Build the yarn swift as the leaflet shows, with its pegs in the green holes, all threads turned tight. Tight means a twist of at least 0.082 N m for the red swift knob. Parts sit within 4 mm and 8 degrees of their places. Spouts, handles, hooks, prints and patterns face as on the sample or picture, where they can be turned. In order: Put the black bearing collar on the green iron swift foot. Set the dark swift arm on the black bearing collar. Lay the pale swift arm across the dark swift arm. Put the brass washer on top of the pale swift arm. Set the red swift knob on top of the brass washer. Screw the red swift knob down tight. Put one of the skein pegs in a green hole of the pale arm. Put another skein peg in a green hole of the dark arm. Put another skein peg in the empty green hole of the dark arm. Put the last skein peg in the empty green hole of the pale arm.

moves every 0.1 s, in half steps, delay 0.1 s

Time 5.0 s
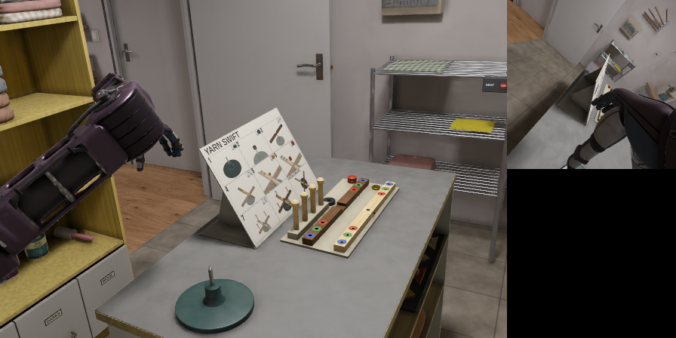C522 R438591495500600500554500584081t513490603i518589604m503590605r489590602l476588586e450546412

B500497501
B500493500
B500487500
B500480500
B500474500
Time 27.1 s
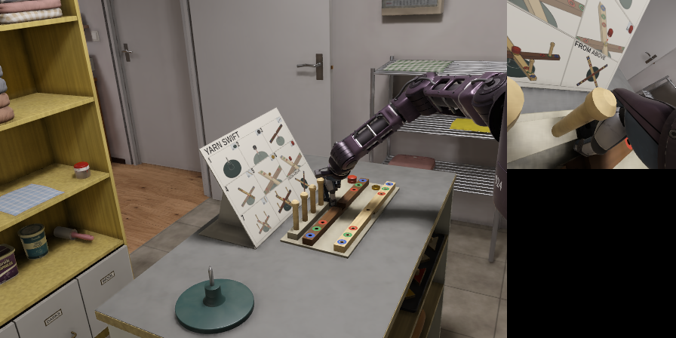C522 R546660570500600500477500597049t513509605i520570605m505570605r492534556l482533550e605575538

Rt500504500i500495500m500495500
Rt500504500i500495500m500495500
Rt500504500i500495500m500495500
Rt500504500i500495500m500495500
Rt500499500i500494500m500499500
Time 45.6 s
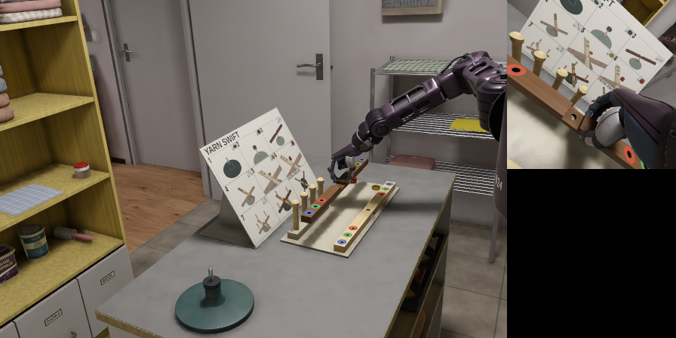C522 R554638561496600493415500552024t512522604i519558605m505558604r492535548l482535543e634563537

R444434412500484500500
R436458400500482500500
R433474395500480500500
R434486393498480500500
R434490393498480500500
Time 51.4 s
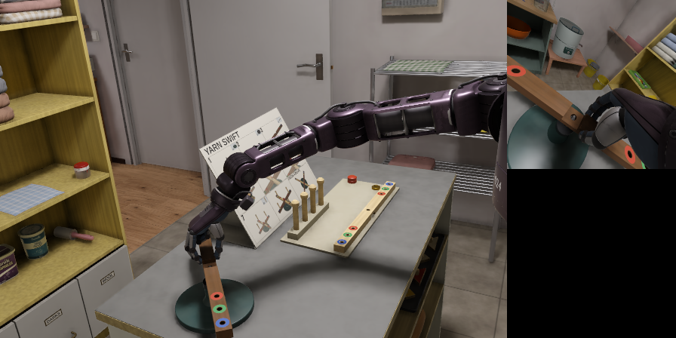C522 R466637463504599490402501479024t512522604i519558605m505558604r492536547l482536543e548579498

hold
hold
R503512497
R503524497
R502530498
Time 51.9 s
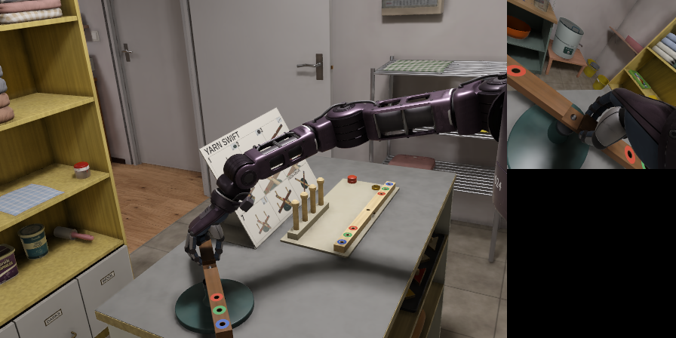C522 R466639463504599490402501479024t512522604i519558605m505558604r492536547l482536543e548579497

R502524498
R502514498
R502504498
hold
hold
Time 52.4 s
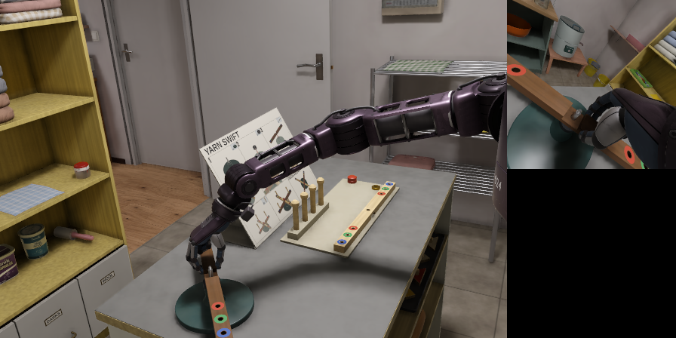C522 R466643463504599490402501479024t512522604i519558605m505558604r492536547l482536543e548582496

Rt502516495i500492498m500494498
Rt500499500i500499500m500499500
Rt500498500i500502500m500502500
Rt500496500i499504500m500504500
Rt500494500i500507500m500507500r500500501l500500501
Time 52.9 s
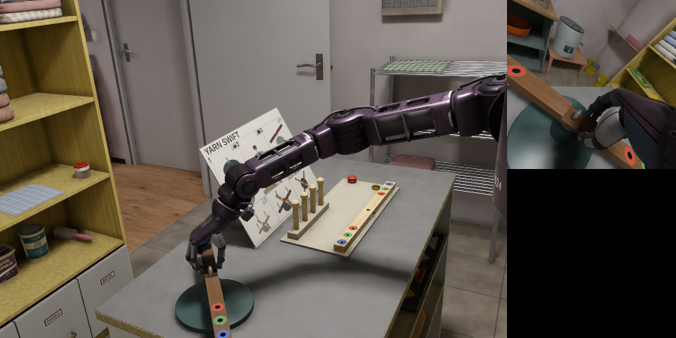C522 R466643463504599490402501479028t512519605i520559605m505559605r492536547l482536543e548582496

Rr500499504l501498503
Rt500497500i501502500m500502501r500499503l501498505
Rr500499505l500499503
Rr500499504l500498503
Rr500499504l500499502
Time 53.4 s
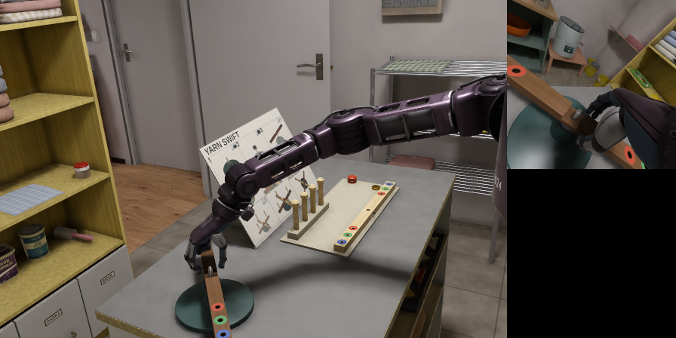C522 R466643463504599489402501479038t512514605i520564605m505564605r492534552l482534547e548582496

Rr500500502l501499502
Rr500500502
Rr500500501l500500501
R502496498t500499500i500501500m500501500l500500501
R502480498
R506462499
R535454508
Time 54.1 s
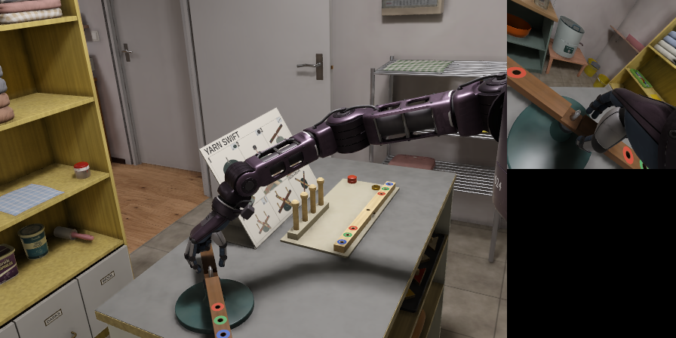C522 R466641463504599489402501480039t512514605i520565605m506565606r492534555l482532550e548582496

R570460518502502500500e543464581
R598474528502504500500
R612488533502506498500
R614498540502506498500
R611502545502508498500
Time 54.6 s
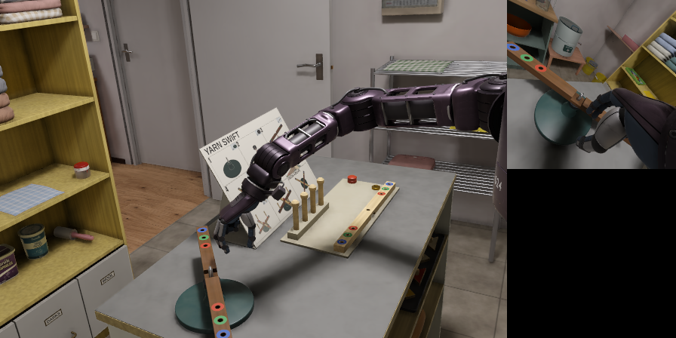C522 R485634469503600491402501483039t512513605i520565605m506565606r492534556l482532550e559575513

R607504552502510498500
R604504558502512498500
R603506564502516498500
R599506569504516499500
R595508572504518499500
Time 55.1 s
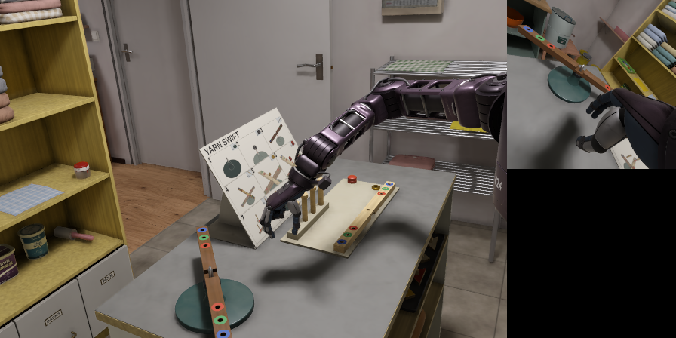C522 R510636484502600493400501493039t512513605i520565605m506565606r492534556l482532550e580574530

R592508576502518498500
R587508577502520498500
R587510581502522498500
R584510582504522499500
R580510583504522499500
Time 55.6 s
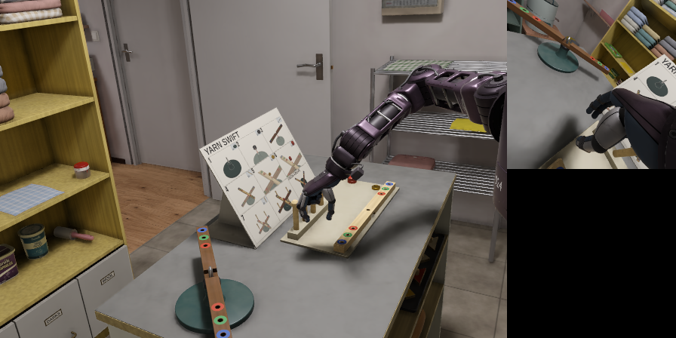C522 R532638503501600495401501510039t512513605i520565605m506565606r492534556l482532550e605570538

R577510587502522498500
R577510589502524498500
R577510589504524499500
R577510587504524499500e578478489
R575512586504524499500
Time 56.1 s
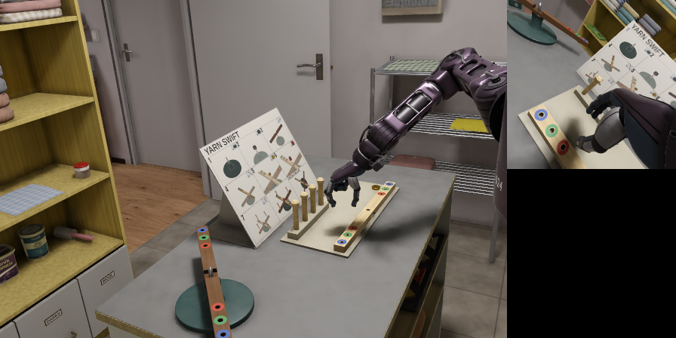C522 R551640525501600497404501529039t512513605i520565605m506565606r492534556l482532550e626561539

R574512584502524500500
R570516581502522500500
R567518576502520500500
R561524569504518499500
R551530558502516498500
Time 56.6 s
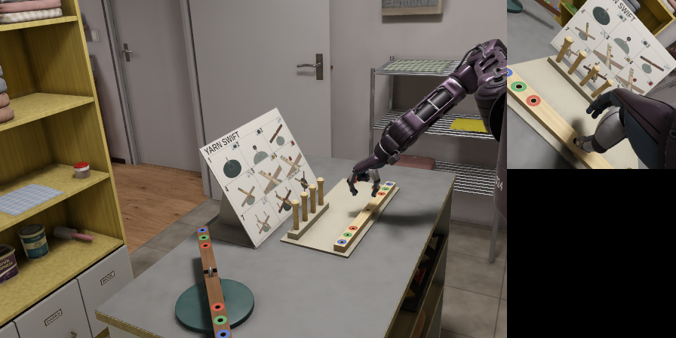C522 R569644545500600499411500546039t512513605i520565605m506565606r492534556l482532550e640557535

R532538540502510500500
R518540522502506500500
R507528508
R500514500
R498504498
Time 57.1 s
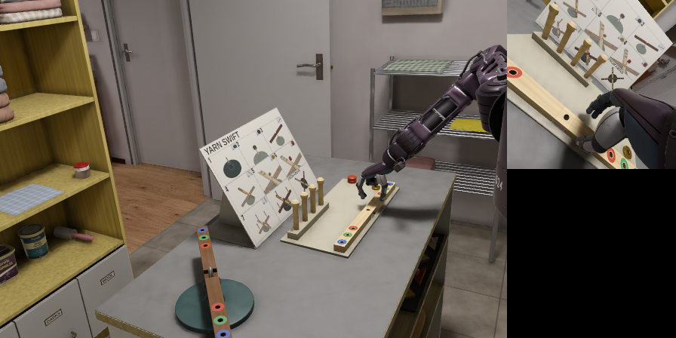C522 R575652553500600500415500552039t512513605i520565605m506565606r492534556l482532550e643561534

hold
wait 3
R495500497
hold
hold
hold
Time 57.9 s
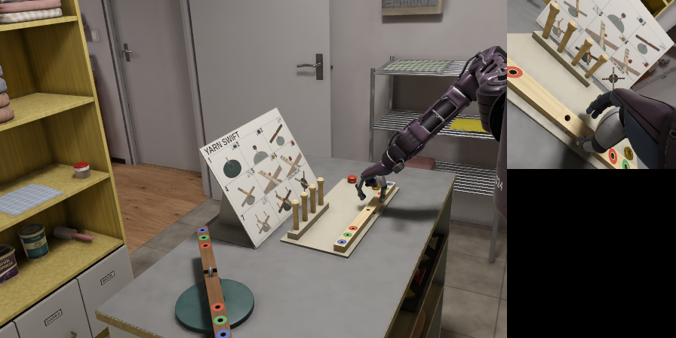C522 R574653553500600500415500552039t512513605i520565605m506565606r492534556l482532550e642562534

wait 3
R500512498500502500500
R501526496498502500500
R501536496
R498532498
R498520498
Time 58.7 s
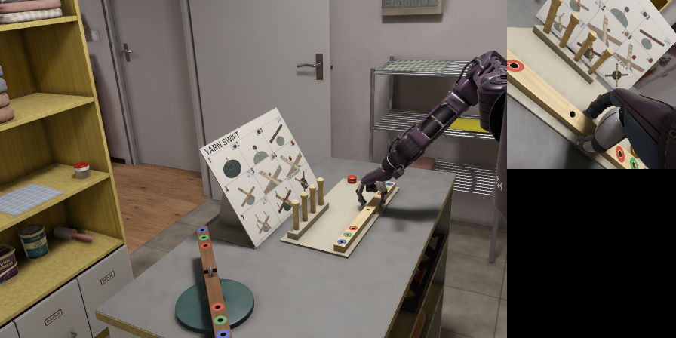C522 R575658553500600499415500553039t512513605i520565605m506565606r492534556l482532550e641564535

hold
hold
hold
Rt500505500i500495500m500494500
hold
Rt500505500i500495500m500494500
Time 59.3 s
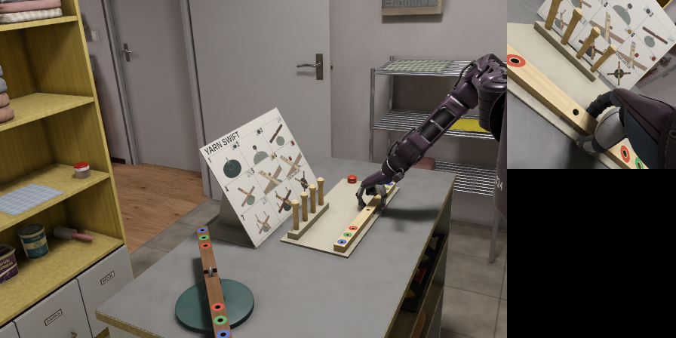C522 R575659553500600500415500553038t512514605i520564605m505564606r492534556l482532550e640566535

Rt500505500i500495500m500494500
Rt500504500i500495500m500499500
Rt500502500i500495500
Rt501506498i499497499m500496498
Rt502518495i499492497m499490496r500500498l500501499
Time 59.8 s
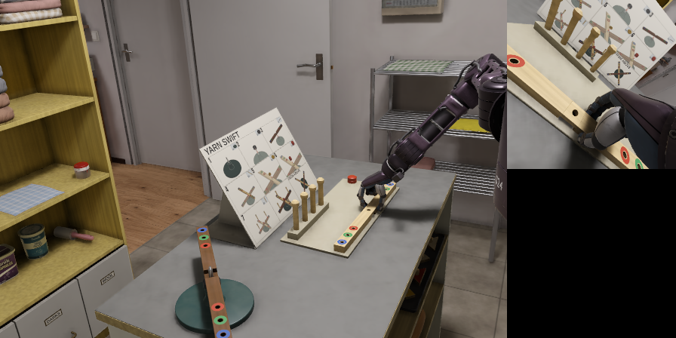C522 R575659553500600500415500553026t513519604i520557606m506558605r492534555l482532550e640566535

Rt503528490i498487496m499485494l501500498
Rt503529489i498486495m499485494r500500497
Rt503529489l501500498
Rr500500498l500500498
Rr500500498l500500498
Rr500500498l500500498
hold
Rr500500498l500501498
R500494498495500503500
R500490500490500506500
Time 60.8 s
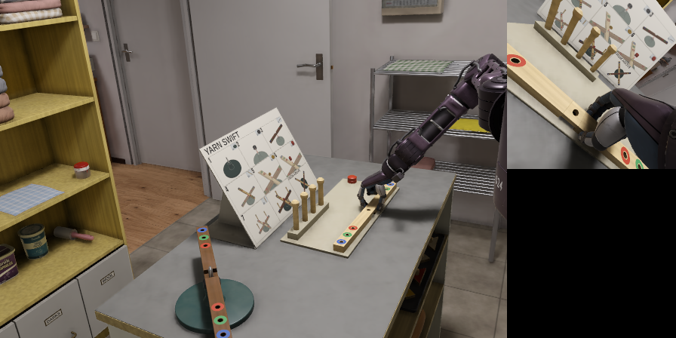C522 R575659553500600500415500553023t513521604i520557605m505557605r492533550l482533545e640566535

R502482500488500508500r500501498l500501499
R498472500488500508500
R484450490492502507500
R462432477
R436430463t502528489r499501499l500501499
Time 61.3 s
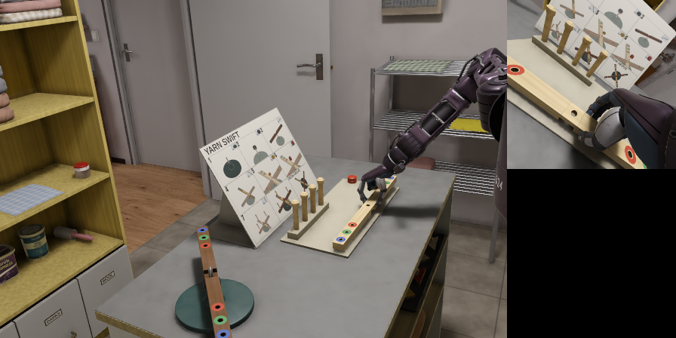C522 R574654552495599491415500553024t513521604i520557605m505557605r492534548l482534543e641562535

R416438453500502500500
R403448446502502500500
R400454443502504500500
R400456441502504502500
R403456440500506502500
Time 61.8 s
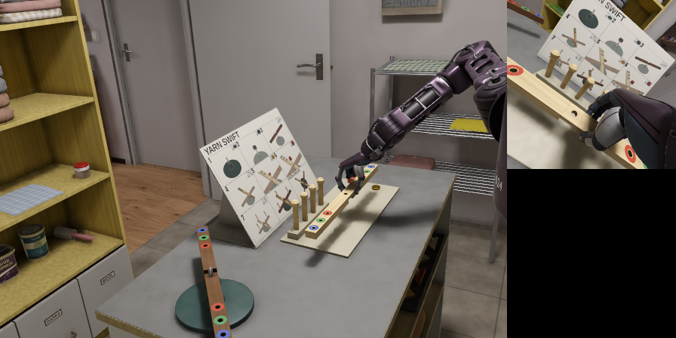C522 R554640542494600492416499555023t512521604i519557605m505557605r491535547l482535542e633558537

R403458438502506502500
R404462434502508500500
R405464430500510500500
R407466428500514502500
R410470425500516502500e390524486
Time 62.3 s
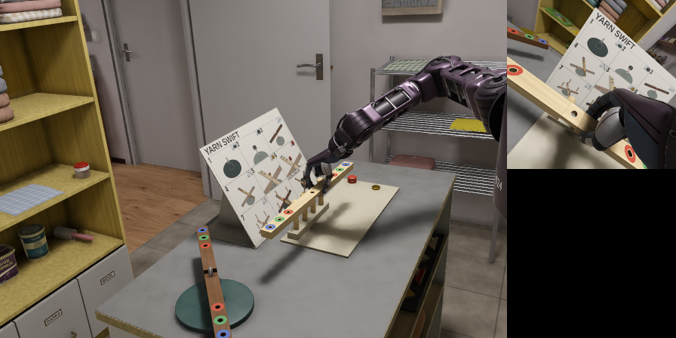C522 R531630527493600493420499560023t512521604i519557605m505557605r491535547l482535542e613566539

R413474421500518500500e382518476
R414474415500520500500e377514465
R417478412500522500500e377508454
R418482406500524502500e370474440
R423486405500526502500e367436427
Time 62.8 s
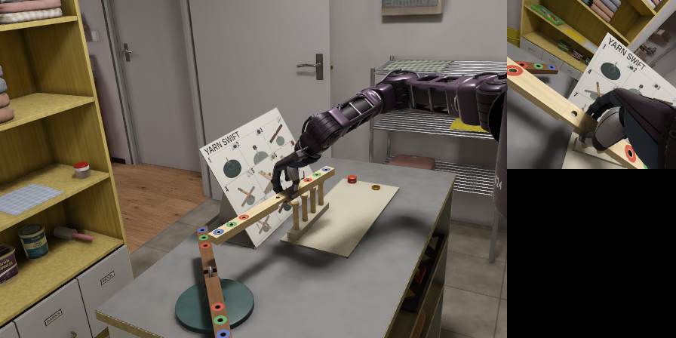C522 R509624508492600494431499572023t512521604i519557605m505557605r491535547l482535542e584571533

R425484405500528500500
R429486404500530500500e383430392
R434492401500532502500e392440376
R436494402500534502500e409450367
R440498401498534502500e422472362
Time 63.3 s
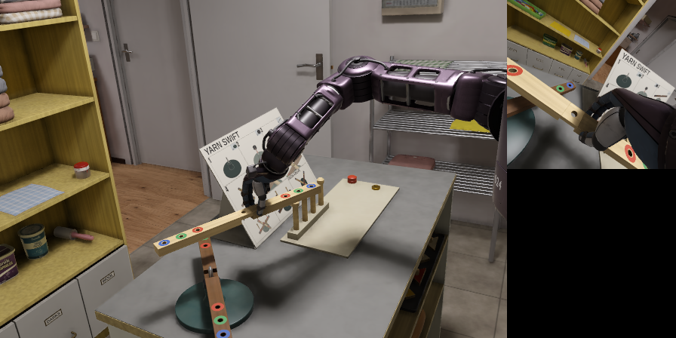C522 R491622485491600496450499587023t512521604i519557605m505557605r491535547l482535542e554556509

R445504406498532500500e439486361
R450512413498530502500e451508368
R456520423498526502500e466532386
R471530446500518502500e479544420
R484536470e490542453
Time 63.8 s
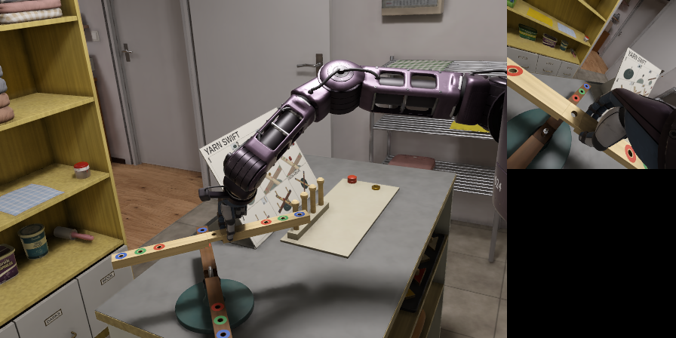C522 R477624464490599497475500597023t512521604i519557605m505557605r491535547l482535542e540554477

R494528489500504502500e495530478
R501514496e496514491
R502504498
hold
hold
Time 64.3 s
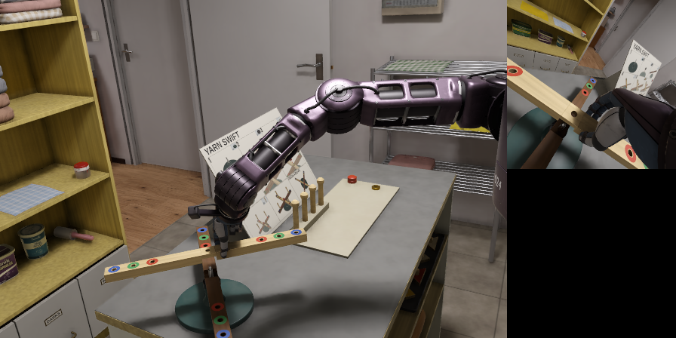C522 R474630460490599497480501598023t512521604i519557605m505557605r491535547l482535542e538560470

hold
hold
hold
R504496499
R506496499
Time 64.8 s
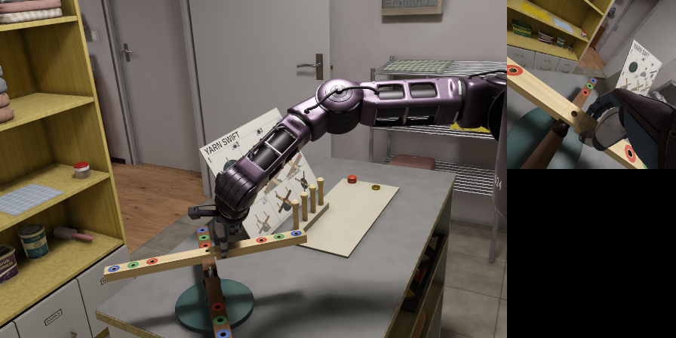C522 R474630460490599497479501598023t512521604i519557605m505557605r491535547l482535542e538561470

hold
hold
hold
hold
hold
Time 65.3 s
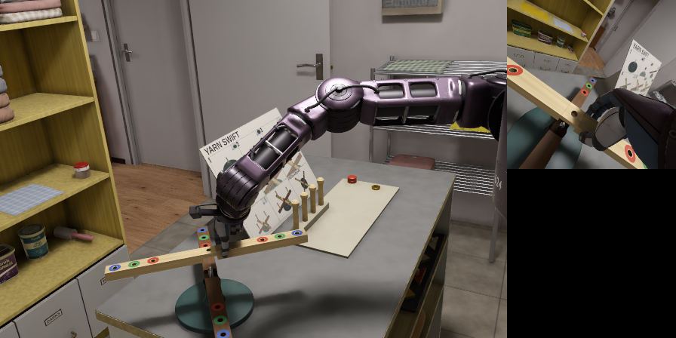C522 R475630460489599497480501598023t512521604i519557605m505557605r491535547l482535542e538560471

hold
hold
hold
hold
R501508494
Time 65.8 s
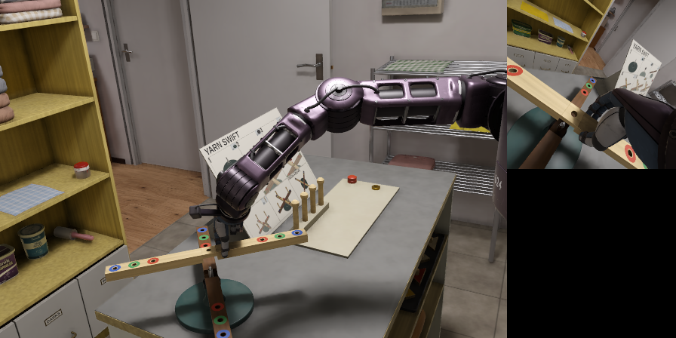C522 R475630460490599497479501598023t512521604i519557605m505557605r491535547l482535542e538560471

R502518492502500502500
R502528490501502504500
R502528492501502504500
R501526494
R501520496
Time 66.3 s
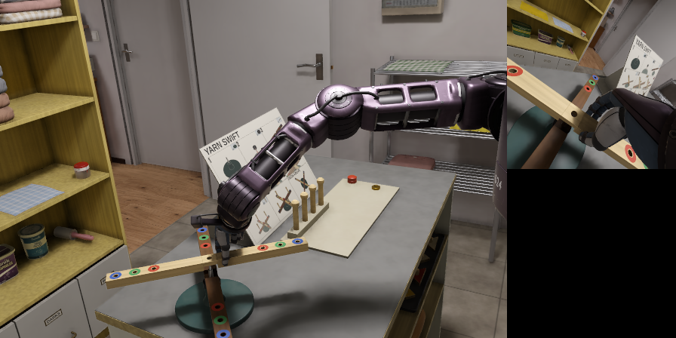C522 R475635459488599498480500598023t512521604i519557605m505557605r491535547l482535542e538564469

R502512498500500502500
R502502498
hold
hold
R500500498
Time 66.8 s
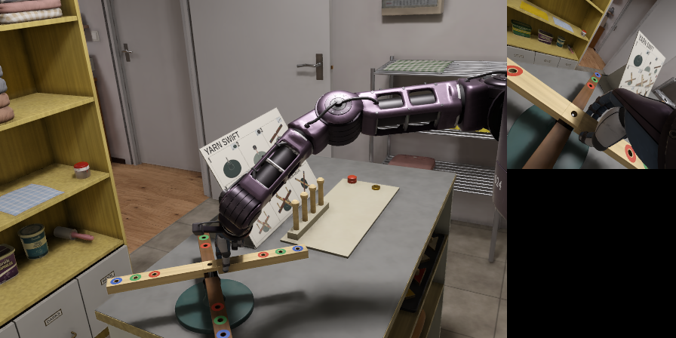C522 R475638459487599498480500598023t512521604i519557605m505557605r491535547l482535542e538566469

R500506498
R500508498
R502508498
hold
hold
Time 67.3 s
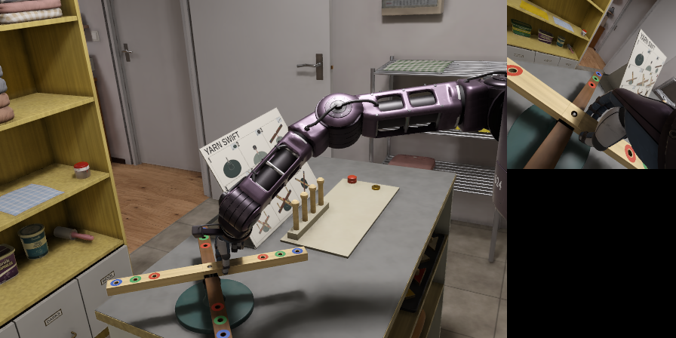C522 R474640459487599498480500598023t512521604i519557605m505557605r491535547l482535542e538567468

hold
R502506498
R502512498
R502516498
R502514498
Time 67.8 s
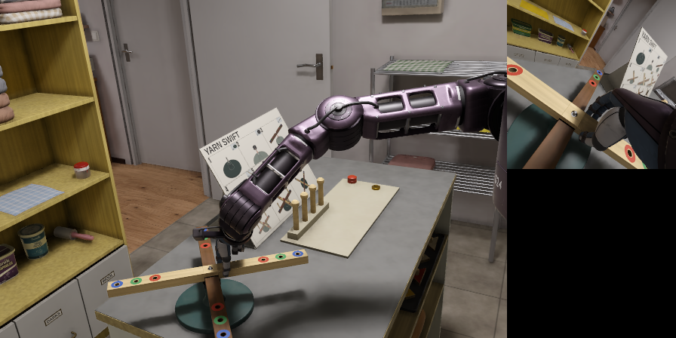C522 R475642459487599498480500598023t512521604i519557605m505557605r491535547l482535542e538569468

R503510497
hold
hold
hold
Rt502515496i499493498m500493498
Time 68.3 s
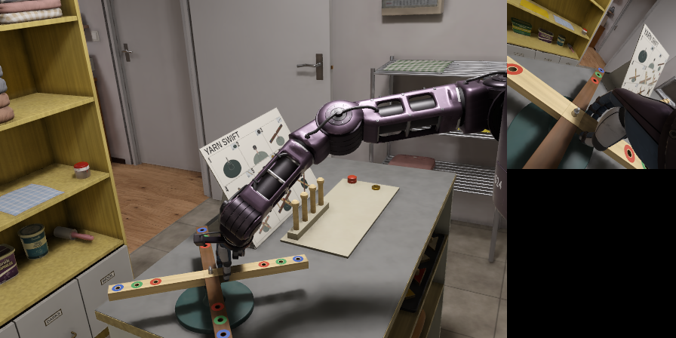C522 R475644459487599498480500598023t512521604i519557605m505557605r491535547l482535542e538571467

Rt499500500i500499500m500499500
Rt500498500i500502500m500502500
Rt500496500i500504500m500504500
Rt500494500i500507500m500506500r500500501l500499501
Rt501495500m500506500r500499505l501497503
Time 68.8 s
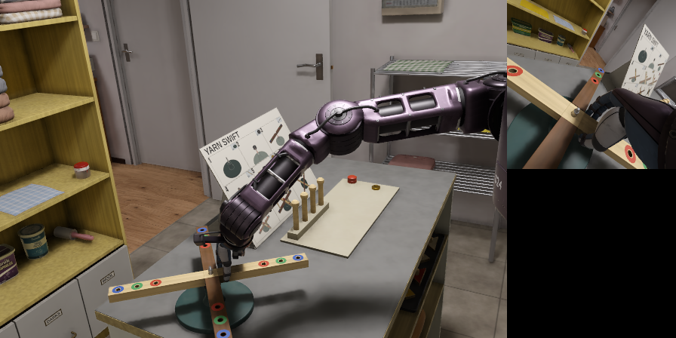C522 R475644459487599498480500598029t511518604i519559605m505559605r491535547l482535542e538570467

Rt501498500i500503500m500503500r500499504l500499504
Rl500499503
Rr500500502l500500504
Rt500501500
Rr500500502l501500503
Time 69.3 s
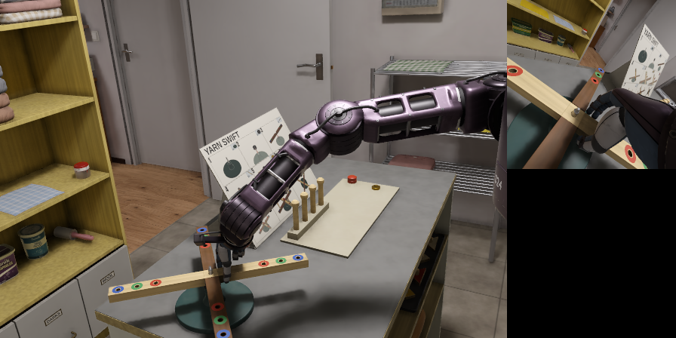C522 R475644459487599498480500598038t512514604i520564605m505564605r491534551l482533547e538570467

Rr500500502
hold
R502496498t500501500r500500502
R500480498i500499500m500499500
R501460504
R505448534502496500500e501452541
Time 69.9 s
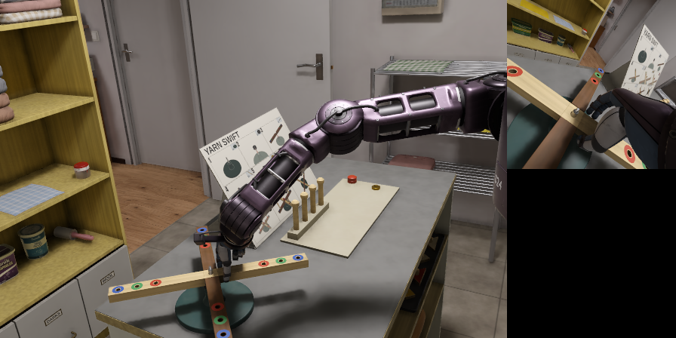C522 R474643459487599498480500598036t512515604i520564605m505564605r492534555l482533550e538570467

R508448567502490498500
R509458598502486498500
R510466611502484498500e524460593
R513474616502484498500e533460591
R516476614502482498500
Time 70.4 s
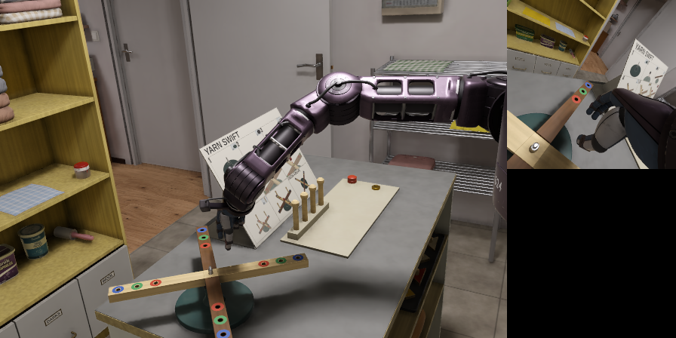C522 R476632476488599498472498596035t512515604i519563605m505563605r492534555l482533550e541559484

R524478614503482497500
R530480613503482497500e558494601
R539482611502482498500e567508605
R546482608502480498500e576514603
R555484604504480499500e587512597
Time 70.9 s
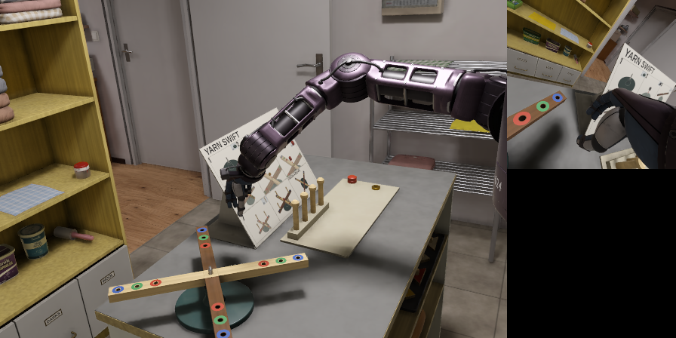C522 R481627504490599498458498591035t512515604i519563605m505563605r492534555l482533550e553555507

R562486600504480499500e591514588
R571488594502480498500e601516582
R576488591502478498500e605512572
R581490586502478498500
R587494581503480497500
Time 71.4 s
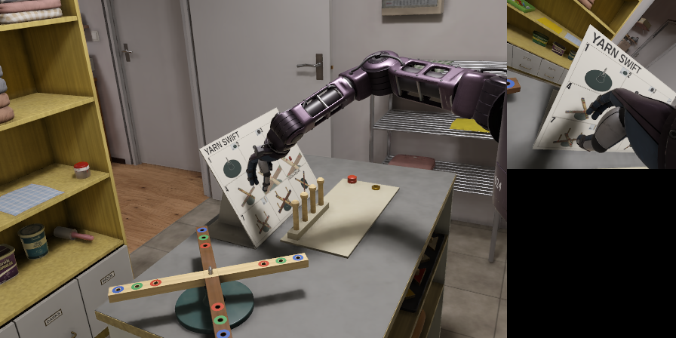C522 R497624529491600499443496582035t512516604i519563605m505563605r492534555l482533550e576558528

R594496576503480497500
R595494572502480498500
R599496569502480498500
R600498565501480496500
R603500564501480496500
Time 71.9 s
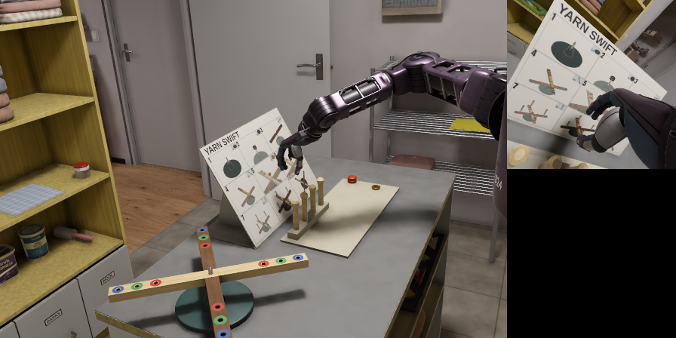C522 R519623548493600499429496570035t512516604i519563605m505563605r492534555l482533550e604562539

R601498561503480497500
R601500561502480498500
R601500561502480498500
R601500563503480497500
R601498563503478497500e572518479
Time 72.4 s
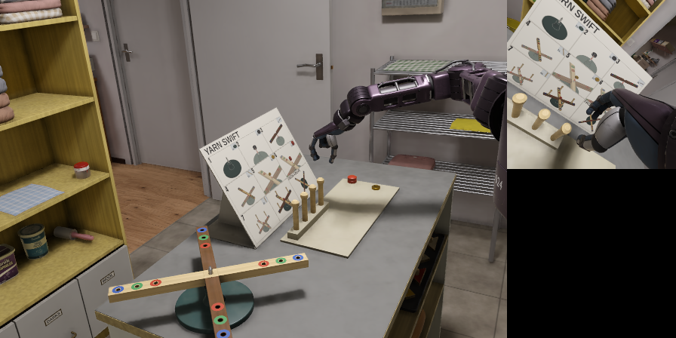C522 R544623563495600499418496558035t512516604i519563605m505563605r492534555l482533550e631570537

R599500563501478496500e560520478
R597500560501480496500e550522478
R594508558503480497500
R590518557503480497500
R581532551501482496500
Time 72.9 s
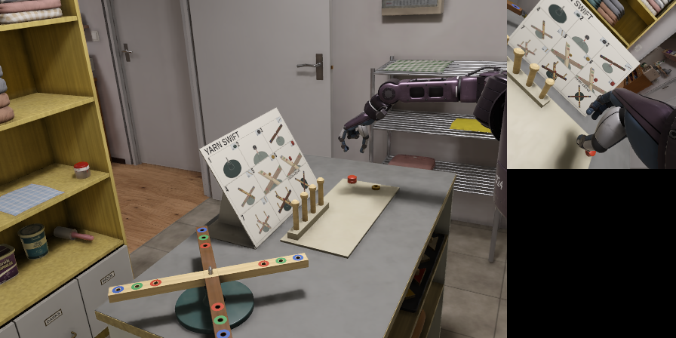C522 R568623579497600500410498543035t512516604i519563605m505563605r492534555l482533550e645574532

R568544544500486498500
R552556532502488498500
R540564523502492498500
R526568514500494498500e480538500
R515568507e478542497
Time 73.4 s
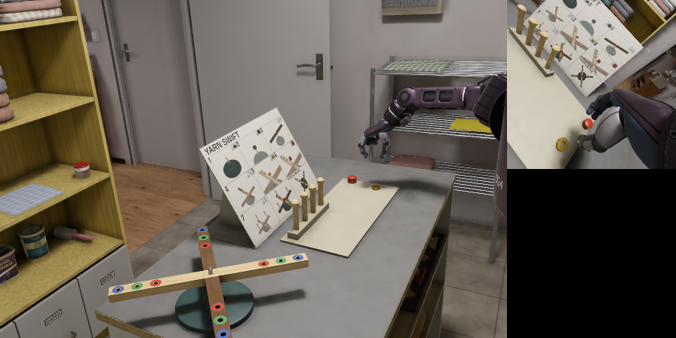C522 R584635589498600500405498532035t512516604i519563605m505563605r492534555l482533550e646580531

R504566501e476540499
R500562498
R498556498
R498546498
R498530498
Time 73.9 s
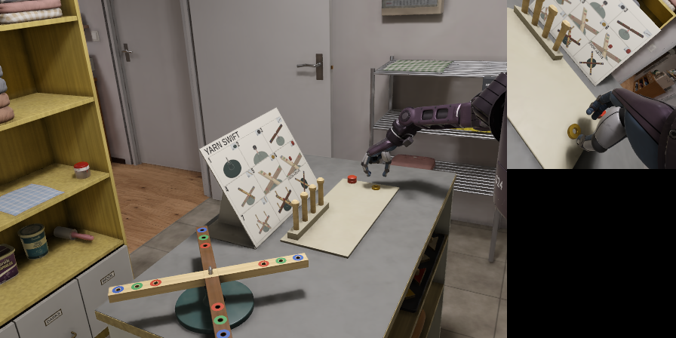C522 R587651591499600500405499531035t512516604i519563605m505563605r492534555l482533550e641589530

R498516498
hold
hold
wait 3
R497498495
hold
